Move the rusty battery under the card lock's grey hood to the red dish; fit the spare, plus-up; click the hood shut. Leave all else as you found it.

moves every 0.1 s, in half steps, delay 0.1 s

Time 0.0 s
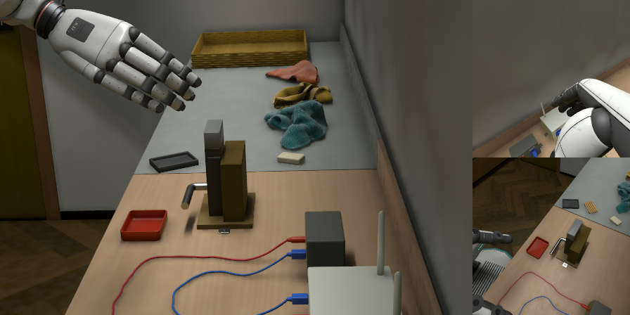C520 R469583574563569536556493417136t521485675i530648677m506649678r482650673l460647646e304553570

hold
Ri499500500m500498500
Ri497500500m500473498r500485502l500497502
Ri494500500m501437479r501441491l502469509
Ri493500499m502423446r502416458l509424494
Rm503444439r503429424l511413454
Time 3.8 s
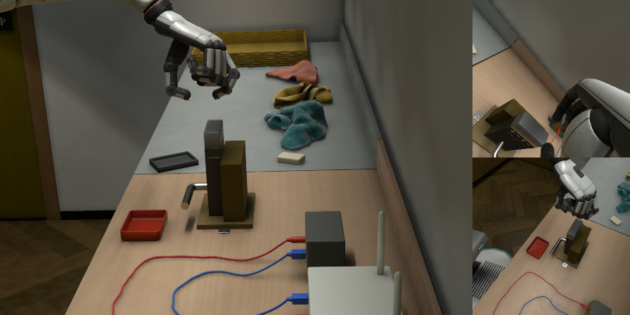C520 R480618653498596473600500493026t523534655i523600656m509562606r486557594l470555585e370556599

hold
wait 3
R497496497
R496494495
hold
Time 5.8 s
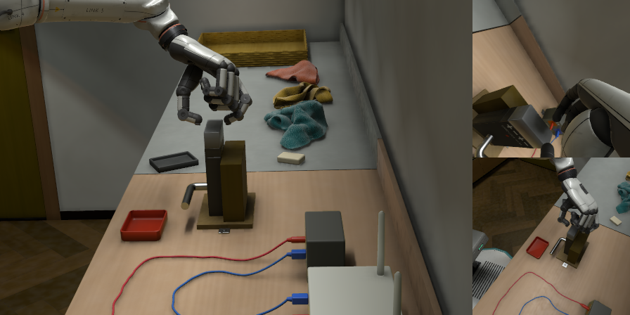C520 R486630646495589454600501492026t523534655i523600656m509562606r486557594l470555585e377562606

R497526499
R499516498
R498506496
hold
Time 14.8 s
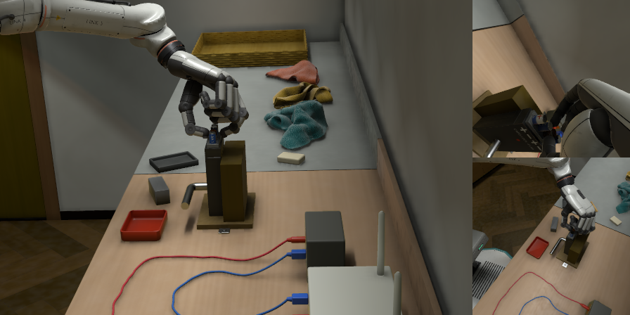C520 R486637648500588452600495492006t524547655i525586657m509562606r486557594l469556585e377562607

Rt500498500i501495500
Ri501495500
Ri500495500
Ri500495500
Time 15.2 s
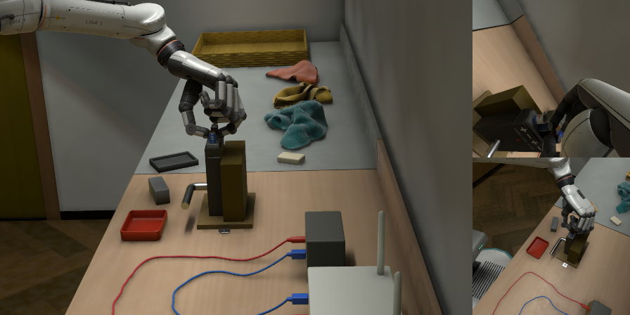C520 R486637648501588452600495492004t524546655i526581657m509562606r486557594l469556585e377562607

Rt500503499i500499499
Rt501507498i501496497m500500497r500500498l501500498
Rt501512495i502492494m500499495r500500496l501501496
Ri502491495r500500496
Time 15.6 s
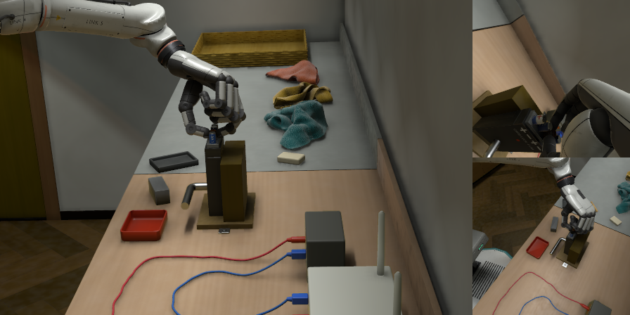C520 R486637648500588452600495492002t524547655i526579657m509562605r486557594l470556584e377562607

Rt501511496i502490495m500500495r500500496l501501496
Rm500500495r500500496l501501497
Rt501511496i501489495r500500496l501501497
Rt501511495m500500496r500501496l500501497
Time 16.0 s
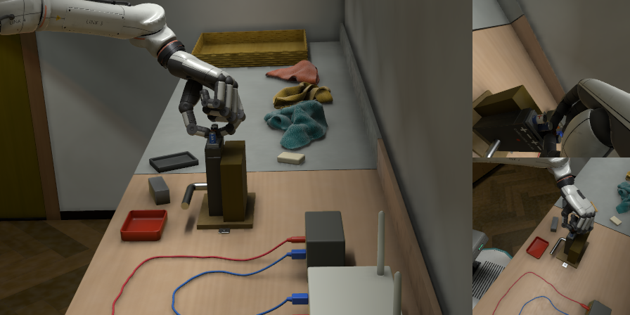C520 R486637648501588452600495492000t525549654i527579656m509561597r486557587l470557579e377562607

Rm500500496r500501496l500500497
R498494496t502512495m500500496r500501496l500500497
R498484496i503488494m500501496r499501496l500501497
R498470496t502513494i503487493l500501497
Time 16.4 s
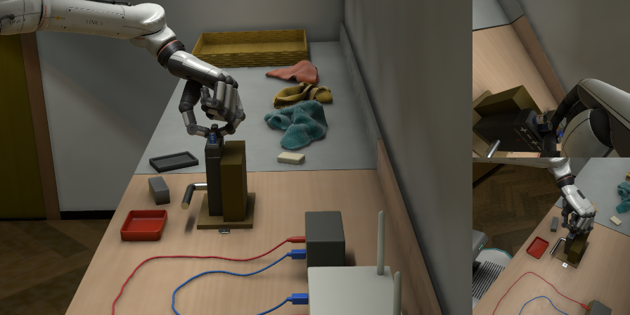C520 R486637648500588452600495492000t524549654i526578657m509561593r486558583l470558575e377562607

R499452498t502514493i503486492m500502498r499502498
R497440499m500502498l500501499
R497434499t501516493i501485492r500502499
R492442497r500502499
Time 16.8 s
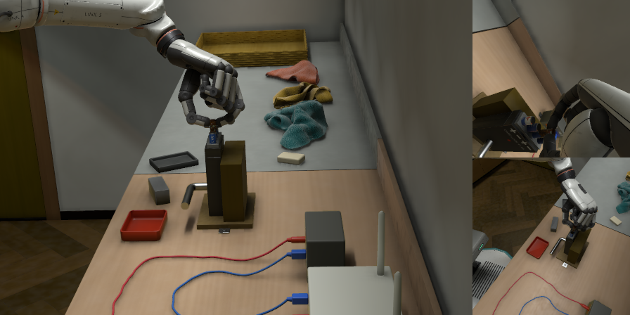C520 R486629648501588452600495492000t525549655i528578657m509563590r486559580l469559573e376561607

R478476490501498502500
R461500483500494500500
R443522476498486501500
R430540472500478500500
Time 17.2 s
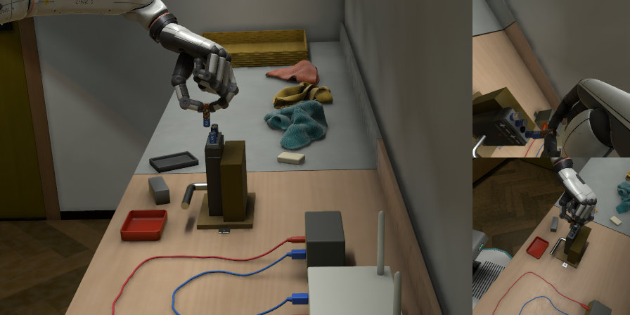C520 R482623646502588452600495495000t523550655i526578657m509564589r486561580l469560572e372558603

R424558469500476500500
R424566469500474500500
R425570471500474500500
R427572470501474502500
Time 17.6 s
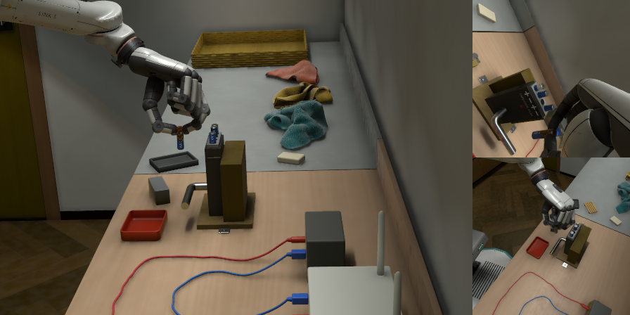C520 R468634641511587452599494513000t523550655i526578657m509564589r486561580l469560572e358550591

R432576472501474502500
R435578473501474502500
R443576476501476502500
R452570478501480502500
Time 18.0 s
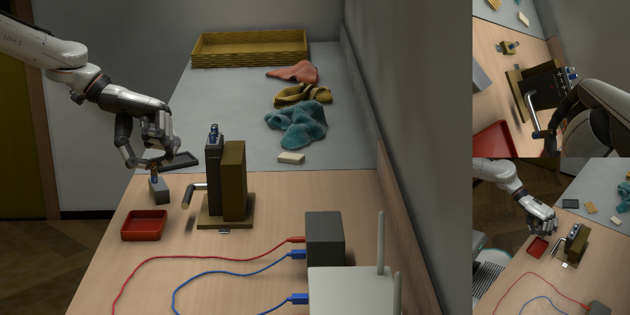C520 R453650636521587455594494532000t523550655i526578657m509564589r486561580l469560572e348547581

R467562485501486502500
R481548491501492502500
R491532495t504516493
R497518497
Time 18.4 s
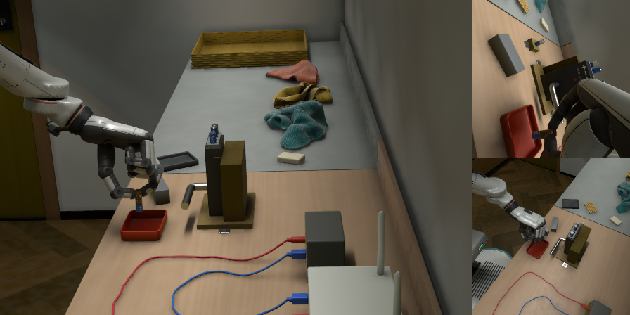C520 R446664633526587458590494543000t523550655i526578657m509564589r486561580l469560572e346546579

R499508498
hold
hold
hold
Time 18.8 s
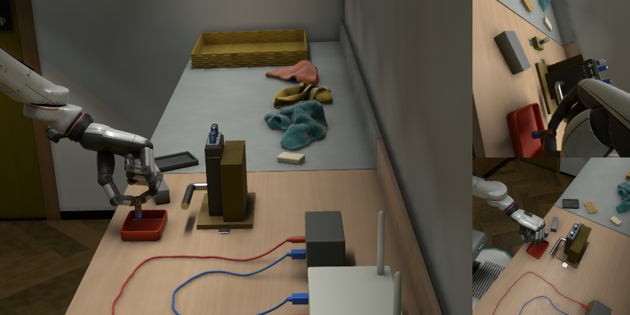C520 R446667633525587458590495543000t524550655i526578657m509564589r486561580l469560572e347547580

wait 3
R502498499
hold
hold
R498508496
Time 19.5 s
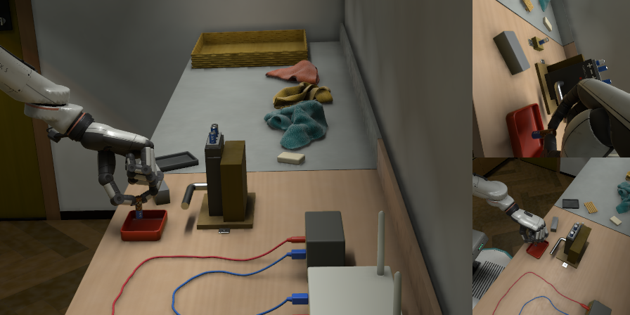C520 R446667633525587458590495543000t524550655i526578657m509564589r486561580l469560572e347547580

R500518496
R500526496
R500528496
R498524496
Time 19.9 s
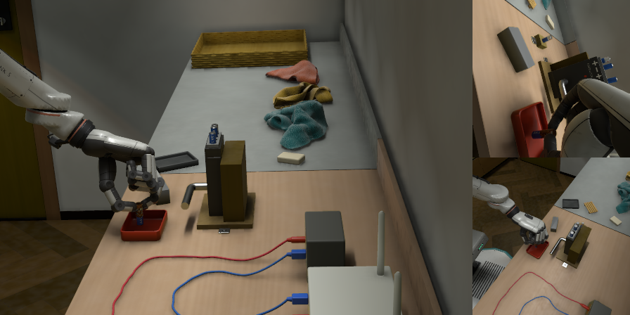C520 R446672632525587458590495543000t524550655i526578657m509564589r486561580l469560572e349547583

R499518498
R499508498
hold
hold
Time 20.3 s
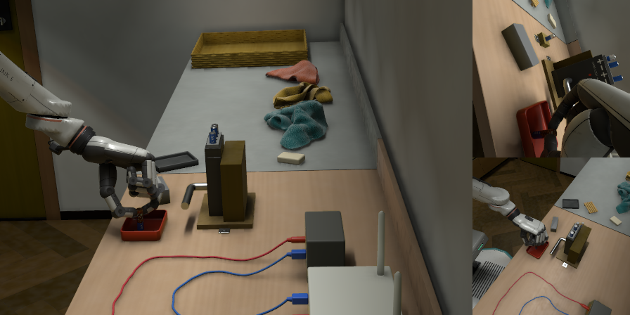C520 R446674632525587458590494543000t524550654i526578657m509564589r486561580l469560572e350547584

R501502497t503512495i502489494
Rt501504498i501496498
Rt500499500i500501500
R499502498t500499500
Rt500498500i499502500
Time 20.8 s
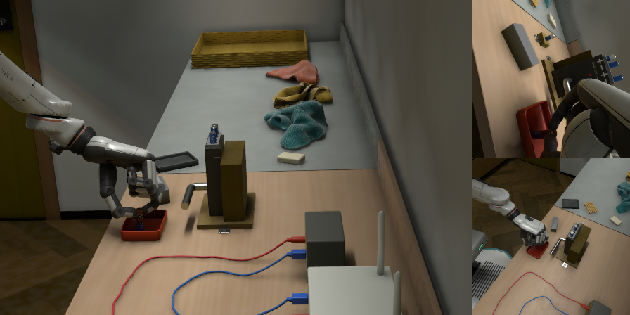C520 R446674632525587458590494543002t523548654i526579657m509564589r486561580l469560572e350547584

Ri500502500
Rt500494500i499507499m500499503r500499502l500499502
Rt501493500i499510499m500499508r500500505l499500504
Rt501496500i499508500m500497511r500498505l500498505
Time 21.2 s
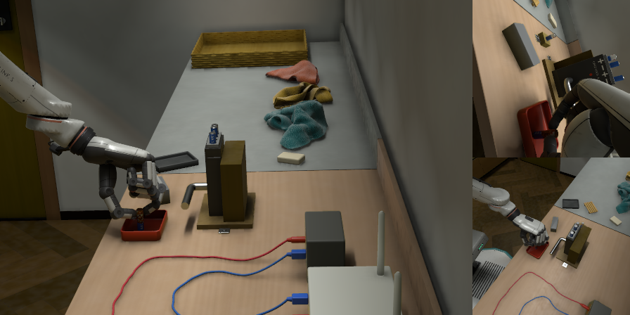C520 R446674632525587458590495543008t523544654i525584656m509563591r486560581l469559573e350547584

Rt501500500m500498510r500497509l502497508
R499494498m499500508l502496505
R499486498t500502500r500501505l501499503
R500472500r500500503l500500503
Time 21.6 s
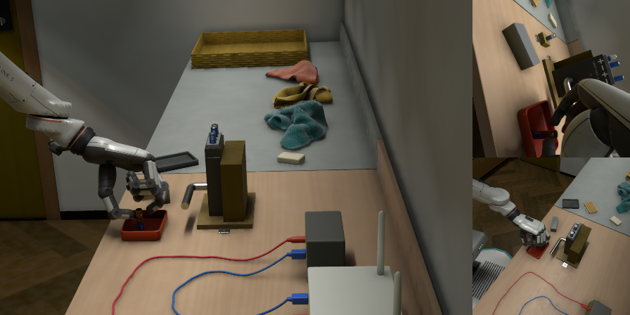C520 R446674632525587458590495543012t524542654i525590657m509561602r486557589l470556581e350547584

R499452503m500500502r500500503
R501438511
R505436535500504500500l501499501
R511442563500506500500
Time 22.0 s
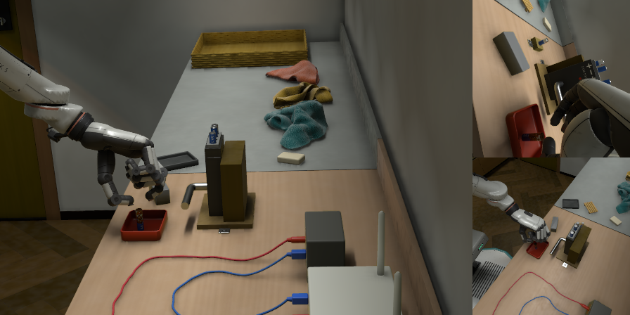C520 R446665633526587458590494543011t524543654i525591657m509561605r486558593l469556584e346547580

R520456583500506500500
R533470591500506500500
R543482590500506500500
R551490587500506500500
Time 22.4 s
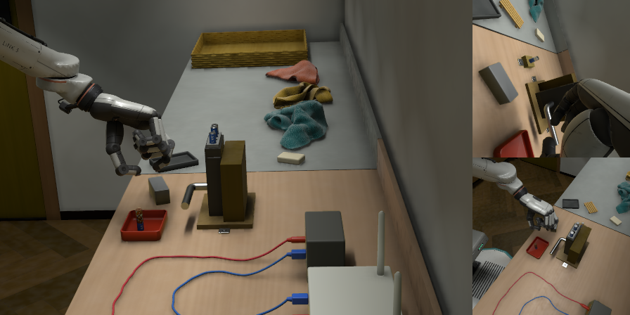C520 R451655650523587457592494539011t524543654i525591657m509561605r486558593l470555584e352548588

R558496583502506499500
R563500579501506497500
R570504576501506497500
R573508572501506497500
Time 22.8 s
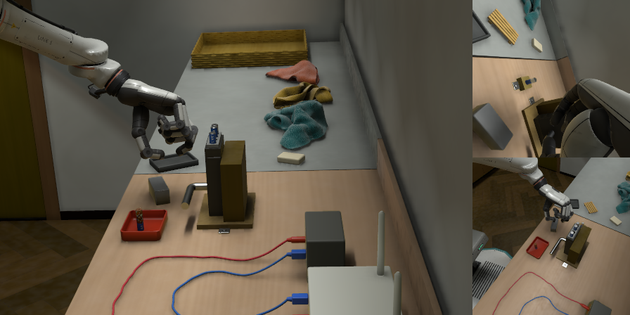C520 R463654668520587455594495534011t524543654i525591657m509561605r486558593l470555584e363555605

R575514567503506497500
R575518563503506497500
R572522553501504497500
R563526542501502497500
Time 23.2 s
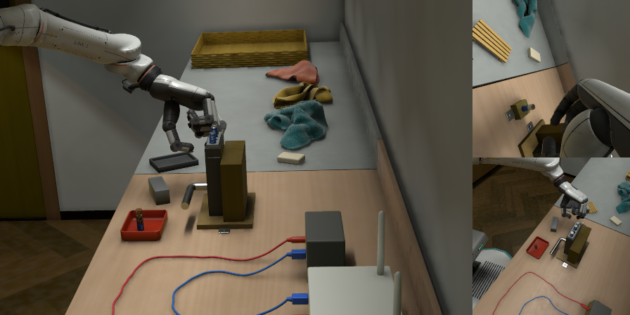C520 R478657684518587454596496528011t524543654i525591657m509561605r486558593l470555584e376569620

R548530529503502497500
R529530515
R513524505
R504516498
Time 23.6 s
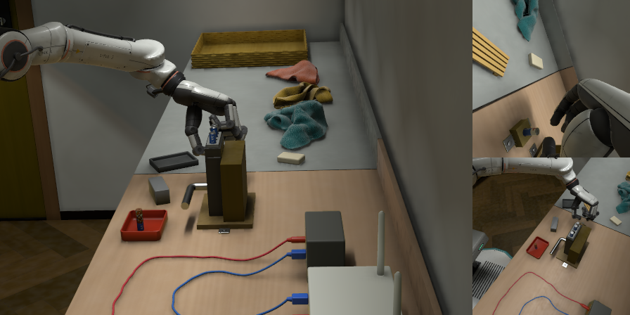C520 R489664691516587454596496526011t524543654i525591657m509561605r486558593l470555584e384582629

hold
R498500496
hold
hold
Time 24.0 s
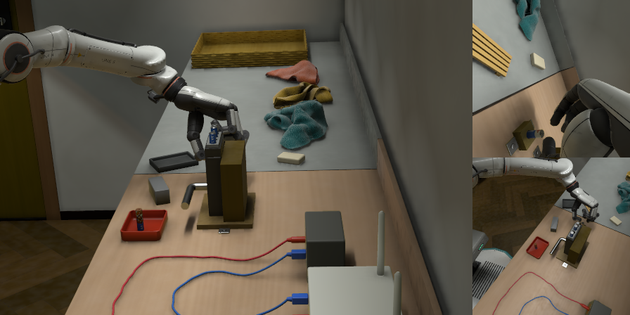C520 R490666691518587455596494527011t524543654i525591657m509561605r486558593l470555584e384582629

R502504495
R503512492
R503524492
R500528496t500502500i500497499
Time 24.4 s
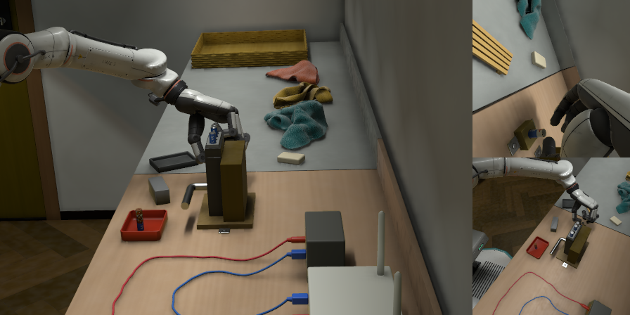C520 R490669690518587455596494527011t524543654i525591657m509561605r486558593l470555584e385583629

R499524498t500504500i500495500
R499514498t500504500i500495500
R499506498t500503500i500495500
Rt500502500i501494499
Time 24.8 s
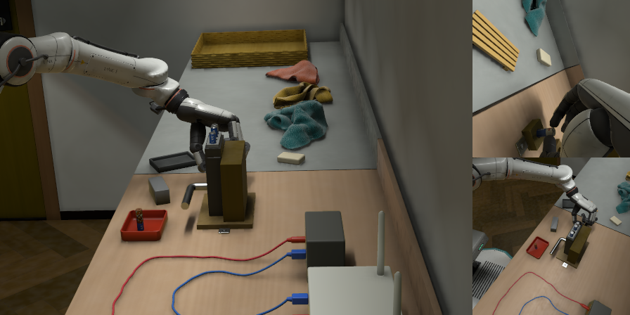C520 R490674690518587454596494527006t524547654i525587657m509561605r486558593l470555584e385584629

Rt500502500i501494500
Rt500503500i501495500
Rt500503500i500495500
Rt500501499i500498498
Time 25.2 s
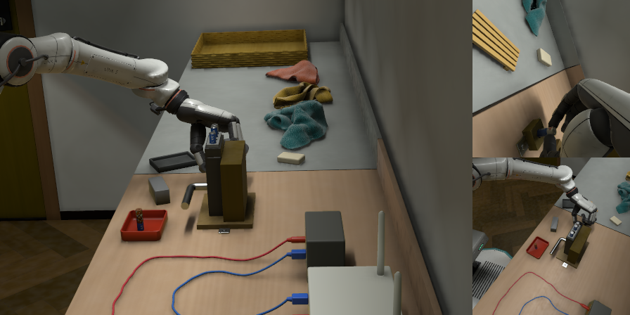C520 R491674690518587455596494527001t524549655i526581657m509561605r486558593l470555584e386584630

Rt501503498i501496497m500500497r500500497l500501497
Rt501506497i501494496m500499495r500500496l501500496
R497496497r500500496l501501496
Rt501507497i501493497m500500495r500500496l501501496
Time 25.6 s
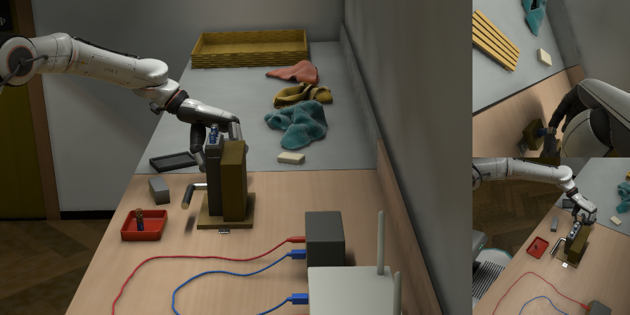C520 R490674690518587455596494527000t524549654i526580656m509561601r486557590l470556581e385584629

Rm500500495r500500496l501501496
Rr500501496
Rm500500496r500501496l500501497
Rm500500496r499501496l500501497
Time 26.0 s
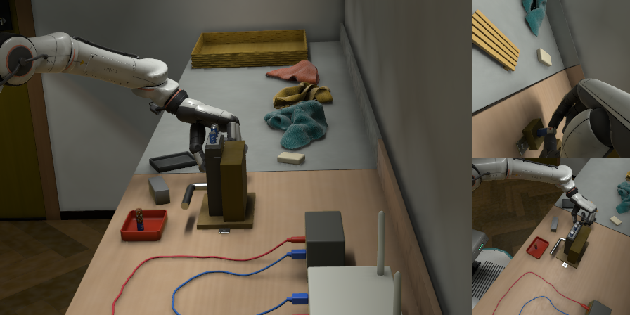C520 R490674690518587455596494527000t525550654i526580656m509561596r486558585l471557577e385584629

R499492498
R499482498m500501496r499501497l500501497
R497466497
R497450497
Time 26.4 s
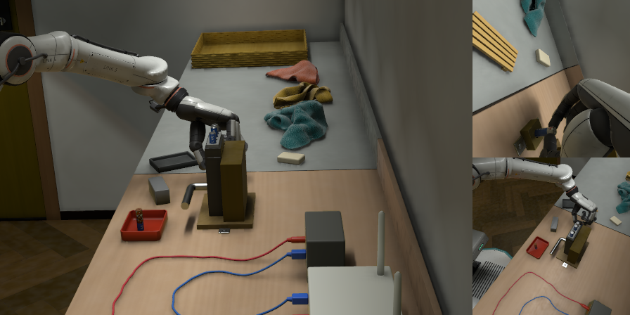C520 R490670690518587455596494527000t525550654i526580656m509562591r486559581l469558573e385583629

R492432493500502500500m500502498r500502498l500501499
R484418483500506500500
R472408473500510500500
R466410463501510502500
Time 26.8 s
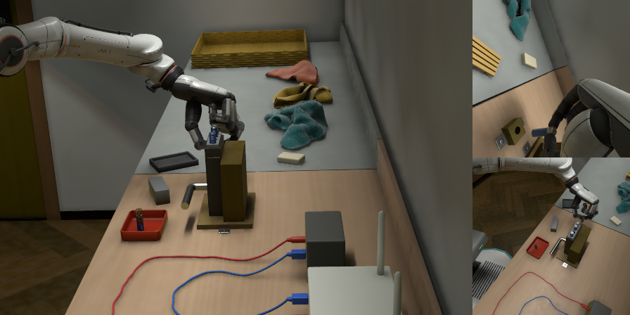C520 R488656688517587455597494524001t525550654i526580656m509564589r486560580l469559572e383578626

R466412454499510503500
R468416444498510501500
R472424438498512501500
R478424429498512501500
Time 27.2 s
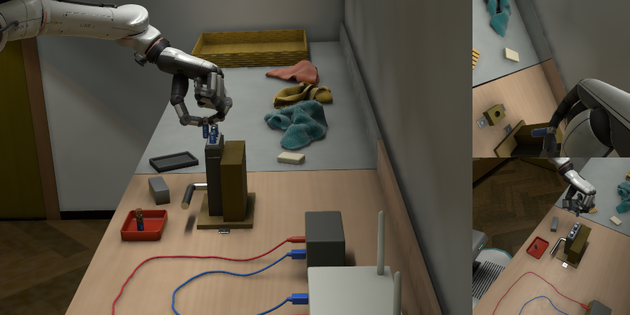C520 R480637676513588454598494516001t525550654i526580656m509564589r486560579l469559572e374566616

R489428424499512503500
R502434418499512503500
R514444419499510503500
R523454421498510501500
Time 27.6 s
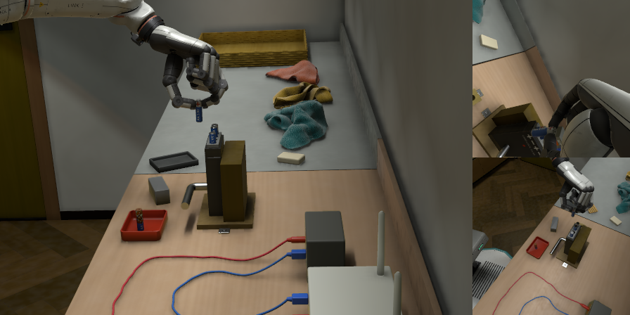C520 R479624662509588453599495509001t525550654i526580656m509564589r486560579l469559572e371560608

R529470434498508501500
R531484448
R524498465498502501500
R511512480
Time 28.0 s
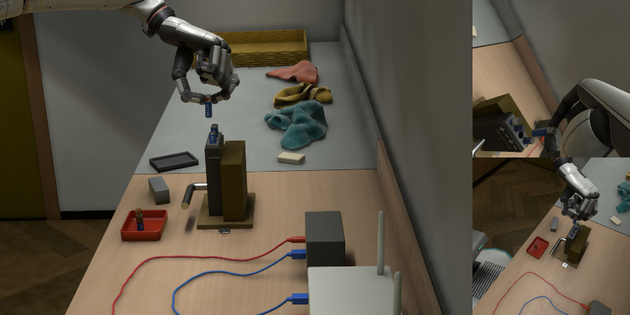C520 R485619649506588453600496505001t525550654i526580656m509564589r486560579l469559572e372558603

R501518493
R500516496
R499508498
hold
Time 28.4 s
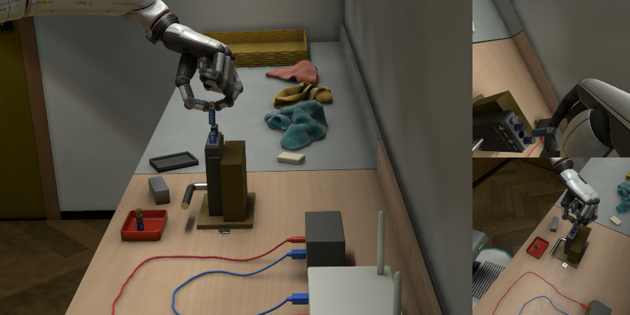C520 R486622648506588452600496505001t525550654i526580656m509564589r486560579l469559572e373558603

hold
hold
R496508495501500497500
R496516495499500494500
R496520495499500494500
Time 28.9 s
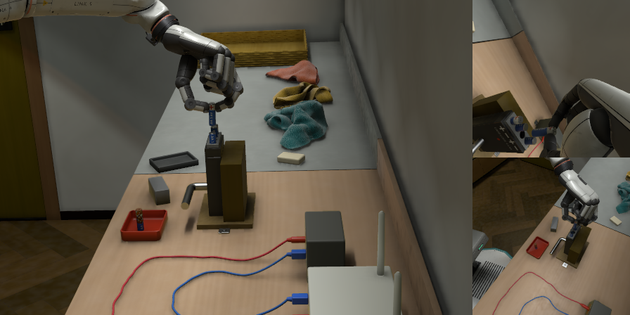C520 R486623648507588452600495505001t525550654i526580656m509564589r486560579l469559572e372558602

R496520495499500494500
R497522497
R497524497
R499520498
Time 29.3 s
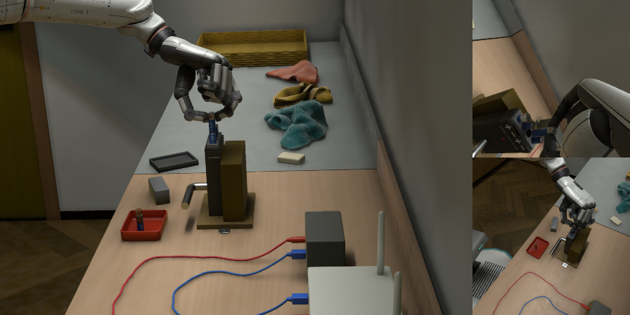C520 R486628647510587452599491505001t525550654i526580656m509564589r486560579l469559572e371557602

R498516496
hold
R498500496
hold
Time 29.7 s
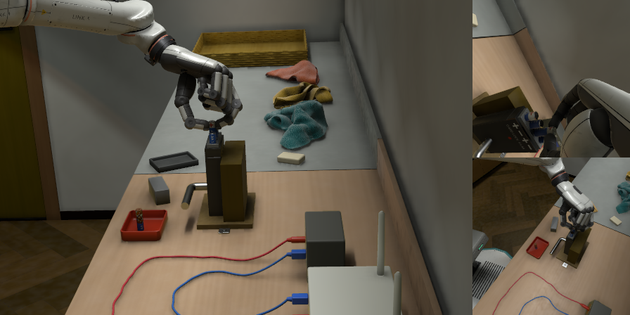C520 R486632647510587452599491505001t525550654i526580656m509564589r486560579l469559572e372558603

R499498498
hold
R497504499
R497510499
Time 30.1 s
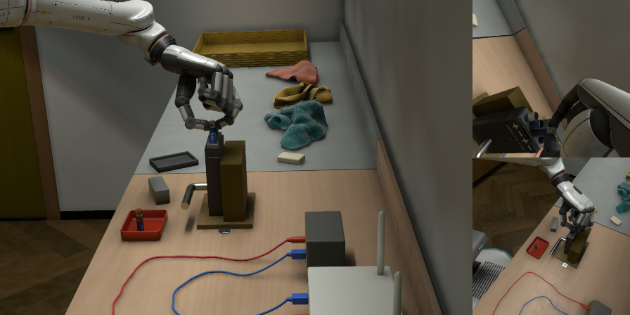C520 R486632647510587452599491505001t525550654i526580656m509564589r486560579l469559572e372558603

R499518498
R498522496
R498518496
R497510499
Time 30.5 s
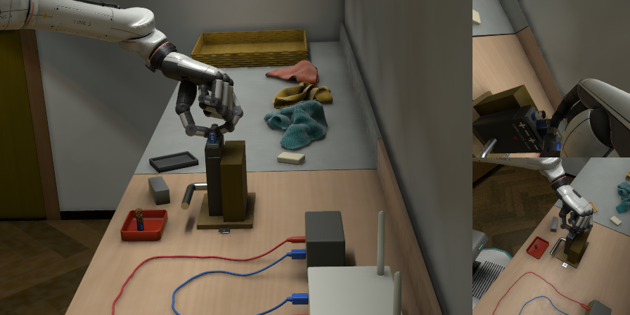C520 R486637647510587452599491505001t525550654i526580656m509564589r486560579l469559572e372558603

R497504499
hold
hold
Rt500504499i500497499
R498498496t500500501i500499500
